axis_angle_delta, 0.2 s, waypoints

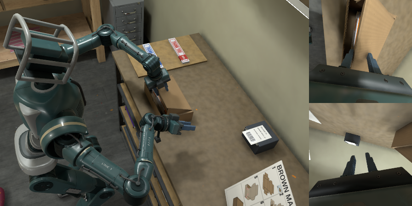R 562 -252 965, 91 -14 -39, -6 89 -45, 30. L 536 0 945, 31 0 -95, 95 -2 31, 41. Base. Camera 77 -887 2039, 28 58 -77, 92 -38 5

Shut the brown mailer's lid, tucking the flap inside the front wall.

right position: 4.0 -0.2 -0.2; rotation: -0.79 0.36 0.49 14.2
left position: -0.4 0.2 -1.8; rotation: 0.01 -1.00 0.00 5.4; gripper: 4.0
base: 0.0 0.0 0.0
